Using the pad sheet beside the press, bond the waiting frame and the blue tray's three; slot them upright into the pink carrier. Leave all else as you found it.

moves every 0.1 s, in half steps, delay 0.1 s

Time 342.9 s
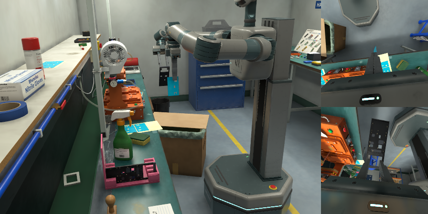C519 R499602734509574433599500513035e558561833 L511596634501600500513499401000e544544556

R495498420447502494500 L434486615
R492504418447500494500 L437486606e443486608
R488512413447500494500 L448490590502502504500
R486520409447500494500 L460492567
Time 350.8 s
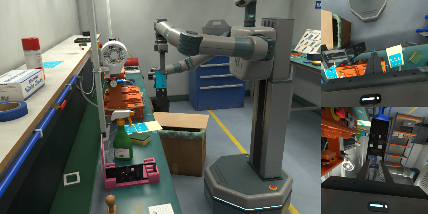C519 R492611692513496401599500513035e551610811 L496593659500600500513500401000e529541583

R499414462500502502500e478506475
R499404456e470492478
R499400456e463476480
R499404454498502502500e459470481
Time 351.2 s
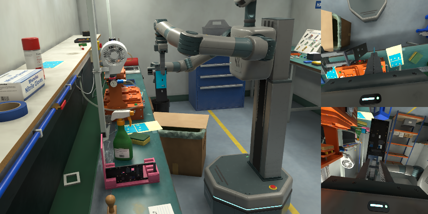C519 R491599687512497401599501512035e548610808 L496593659500600500513500401000e529541583

R501412452
R505432450
R507452449
R507472453
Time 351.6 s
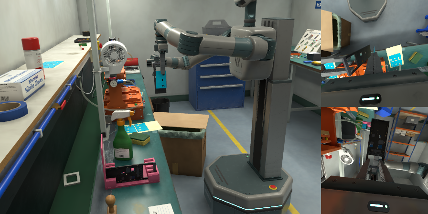C519 R491585679512496401599502512035e542605805 L496593659500600500513500401000e529541583

R507484461500500502500
R506490468
R506492474
R506494478
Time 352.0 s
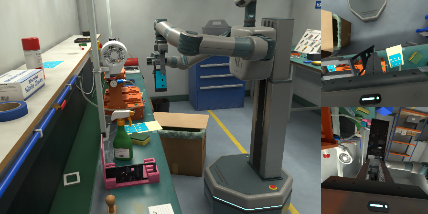C519 R491582673512496401599502512035e538604802 L496593659500600500513500401000e529541583

R506494478
R505494478
R505494480
R505494484
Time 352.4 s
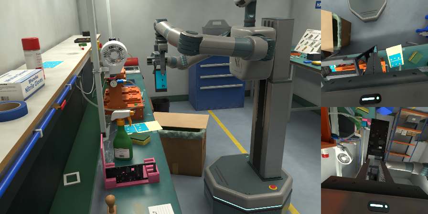C519 R492581669512496401599502512035e537604800 L496593659500600500513500401000e529541583

R503496492
hold
L502498498500500500512
L502498496
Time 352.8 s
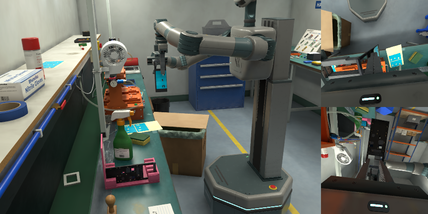C519 R492581667512496401599502512035e536604799 L496593659500600500513500401000e529541583

L502498496
hold
R504498496
L502492500
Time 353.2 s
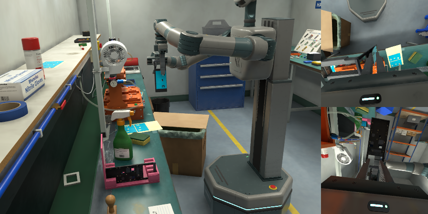C519 R492581668512496401599502512035e536604799 L496593659500600500513500401012e529541582

L502488504
L502482506
L502480506
L502474506
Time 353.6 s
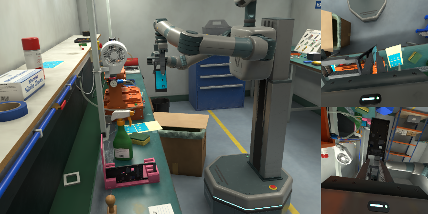C519 R492581668512496401599502512035e536604799 L496592659500600499513499401012e529540583

L502472506
L502468506e501474510
L502468504e504468506
L502476502e504474504
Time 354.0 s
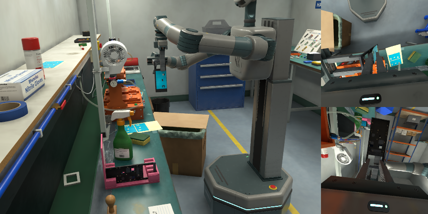C519 R492581667512496401599502512035e536604799 L496588660500600500513500401012e529538584

hold
hold
hold
hold
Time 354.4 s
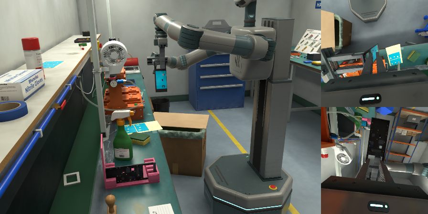C519 R492581667512496401599502512035e536604799 L496585661500600500513500401012e530534584

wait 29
L502498496
L505496478
L509492453500498500500
L515490419500492500500
R504498498 L517492391500482500497
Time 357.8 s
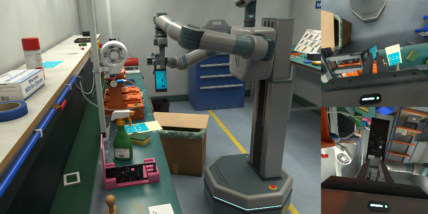C519 R492581668512496401599502512035e536604799 L496585658500600500513500401012e531534582

R511502507507494508500 L518504381500454500500e550508402
R517504517513488517500 L518520383500426500500e554510404
R522508529522484527500 L517532395500400500500e552510414
R526510534524480532500 L516540405500386500491
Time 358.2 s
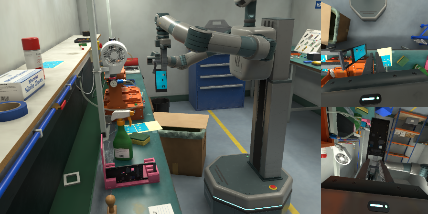C519 R493581668514499401599505514035e535603800 L498585641500600500533500405009e538535567

R529512538527478536500 L512544413502378500500
R529512540529476538500 L509546423506376502500
R529512542529476538500 L500546438510376503500
R529512542529476538500 L491546457515376507500e541524449
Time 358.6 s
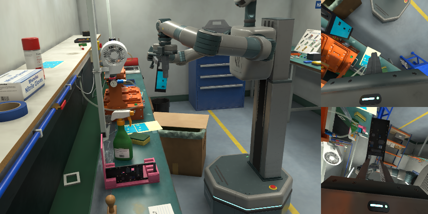C519 R497583674524516404594521527035e533595802 L500592626499600501583501444000e546538555

R527514540529476536500 L480544473519378513500
R525514540529476536500 L471544488523378516500
R523516537529478536500 L466544498525380520500
R520518533529478536500 L460542505528380522500
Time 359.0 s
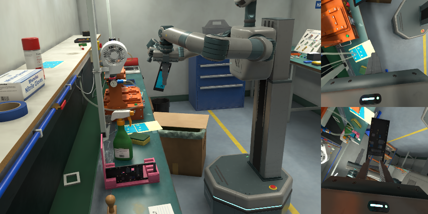C519 R501585681530536412584533543035e531587804 L497600621491599507599509509000e553542547

R518520527531478538500 L457542509530380524500
R514520525531476538500 L457540509530380526500e503538492
R511522519529476538500 L457540509530382526500e492534505
R509524515529476536500 L456540507530384526500
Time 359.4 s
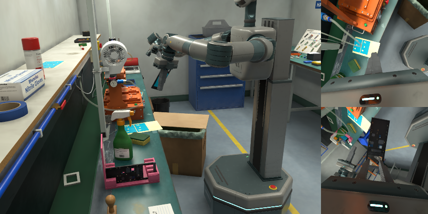C519 R504589685531556423570541558035e528579804 L490607622472596510571514570000e555548544

R507528512529476536500 L460538507528390526500
R505528508529478536500 L464534506526398524500
R500528502529478538500 L472526504521418521500
R498530498529478538500e471462464 L480518503515438515500
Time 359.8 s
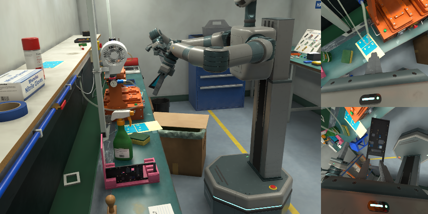C519 R505593687527573437553543573035e524573800 L483614622456590501515507599000e552554546

R496532494529476538500 L490510501511462509500
R493534490529476536500
R491534487529478536500
R491534483529478536500
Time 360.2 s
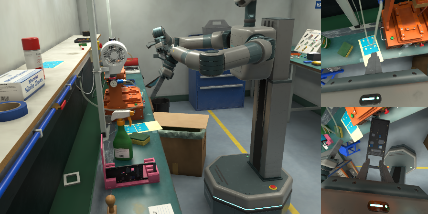C519 R504599687517586453534540585035e520568794 L480616623451587494488500599000e549558549

R489534481529478538500
R489536481529476538500
R485534481529476538500
R483534481529478536500
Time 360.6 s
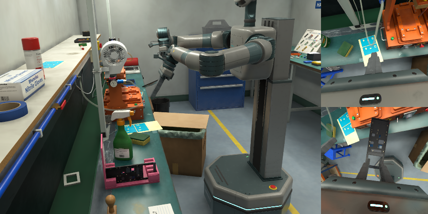C519 R502605684504595469515530594035e515564785 L480616623450587494487499599000e549558549

R477534480529478538500
R472534478527478538500
R460534475527478536500
R448534473526478534500
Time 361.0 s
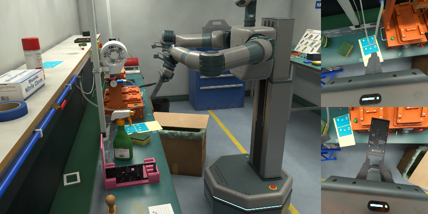C519 R498611681487598484498516599035e511561775 L481616623450587494487499599000e549558549

R430534473522482529500
R416530474515488521500
R408526476
R404522478502496506500e494504468
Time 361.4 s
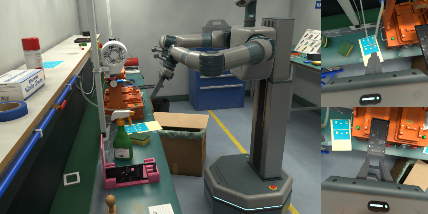C519 R488616676473596494487502599035e508561765 L481616623450587494487499599000e549558549

R402520481500498504500
R402516481
R415514484
R431512487
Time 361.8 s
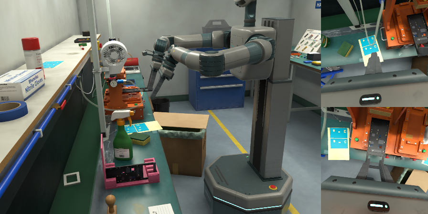C519 R473620673470595495485500599035e507561760 L480616623450587494487499599000e549558549

R455508491
L502498502
hold
hold
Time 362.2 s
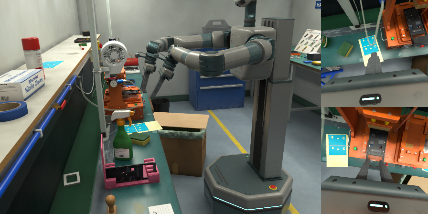C519 R463622671470595495485500599035e506562756 L480616623450587494487499599000e549558549

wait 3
L500498504
R500498504
hold
L502498504
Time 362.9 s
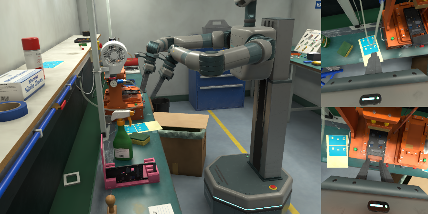C519 R463622671470595495485501599035e506563756 L480616623450587494487499599000e549558550

hold
hold
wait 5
R488500497
R473502492
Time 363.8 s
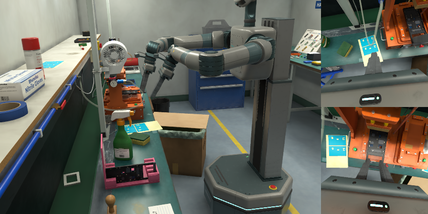C519 R463622671470595495485501599035e506563756 L480616623450587494487499599000e549559550

R461504487500502498500
R457506485
R459508487
R463512490
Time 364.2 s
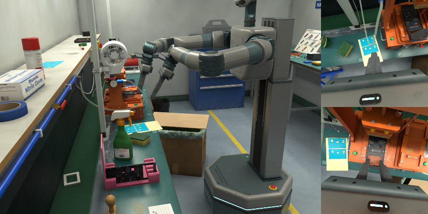C519 R457623669471596495486501599035e506563753 L480616623450587494487499599000e549559550

R476514496
R484516499
R494516500
R498516500
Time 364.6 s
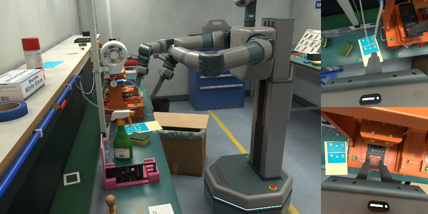C519 R452625668471596495486501599035e506564750 L480616623450587494487499599000e549558550

hold
R502510502
hold
hold
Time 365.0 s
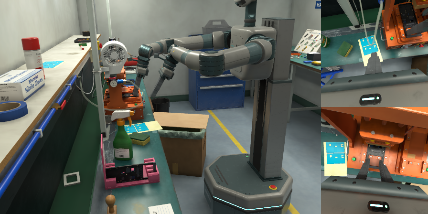C519 R452626668470595495486501599035e506565750 L481616623450587494487499599000e549558550

R502510502500500498490
R502510502500500498490
R502504502500500498495
hold
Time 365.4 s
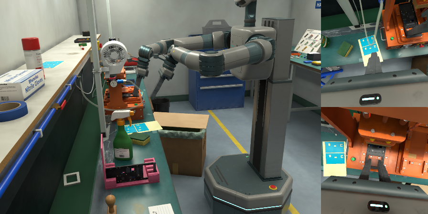C519 R452628668470595495486501599025e506566750 L480617623451587494487499599000e549559550

hold
hold
hold
hold
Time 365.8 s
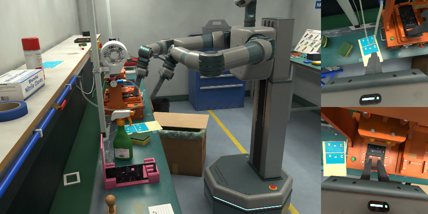C519 R452628668471596495486501599020e506566749 L480616623450587494487499599000e549558550

R502490500
R502480500e498482494
R502466500e498478494
R502456502e498472496
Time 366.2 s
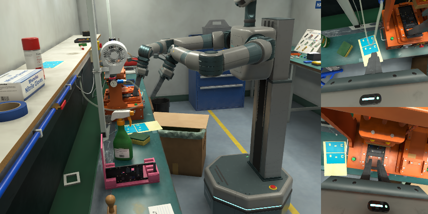C519 R452626668471596495486501599020e506565749 L480617623450587494487499599000e549559550

R502452502
R502454502
R502466502
hold
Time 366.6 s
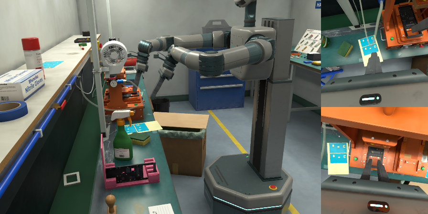C519 R452619668471596495486501599020e505560750 L480616623450587494487499599000e549559550

R502488502
R502494502
hold
hold
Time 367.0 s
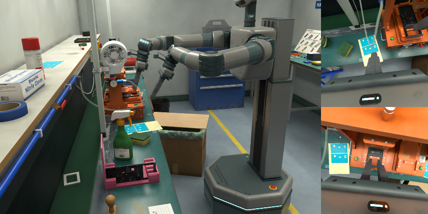C519 R452618668471596495486501599020e505559749 L480616623450587494487499599000e549559550

R499498522500500502497
R495498548498500504495
R492498585499500508500
R488496615499500512496 L500498504
R487496635499500514500e527506626 L489500513
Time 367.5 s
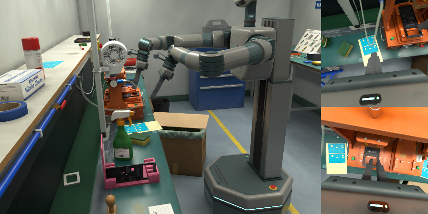C519 R451618674469595495486501599015e506560755 L480617623450587494487499599000e549559550

R486496645499502514497e535502634 L474502524498500500500
R486496649499502514500 L453508543
R486496649499502514500 L434512559
R486496651499502514500 L419516572e439506580
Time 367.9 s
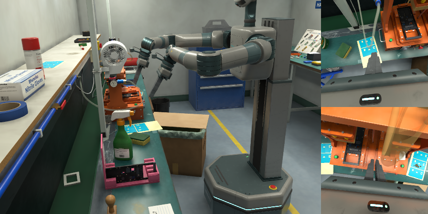C519 R449617695461592494486500599006e511560776 L477617626451587494487500599000e546559553

R486498649497500514494 L411516578
R485506639499500514500 L411516578
R484518623499500512500e558514592 L417518574
R484536587 L436530556
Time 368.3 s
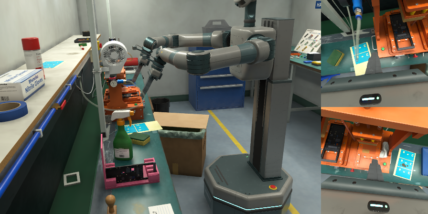C519 R446617719454589493487500599000e521562797 L463620638451587493487500599000e536560567

R485554551500502506500 L458540535
R487560521 L479548515
R490558507 L492546505
R494546500 L500538500
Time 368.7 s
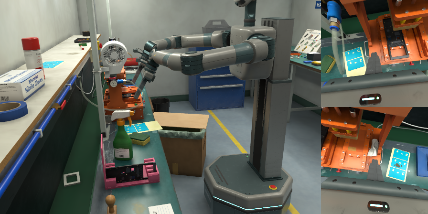C519 R444625731451587493487500599000e526566804 L455626645451587493487500599000e531563576

R500538498500500500500 L502530500
R502528498 L502526500
R502524500 L502522498
R502516500 L502516498
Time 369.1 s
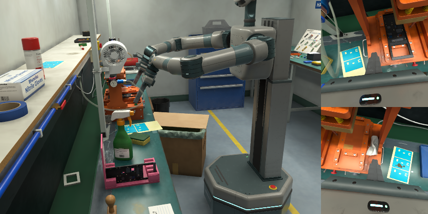C519 R443632731450587494487500599000e527569804 L454632646451587493487500599000e531567577

hold
hold
L502512498
hold
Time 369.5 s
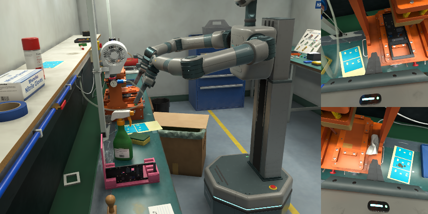C519 R443633731450586493487500599000e527570804 L454633646450586494487500599000e531568577

hold
hold
hold
hold
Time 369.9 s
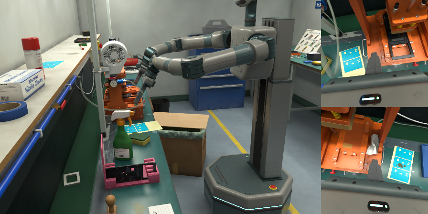C519 R443633731450586493487500599000e527570804 L454633646450586494487500599000e531568577

hold
hold
hold
hold
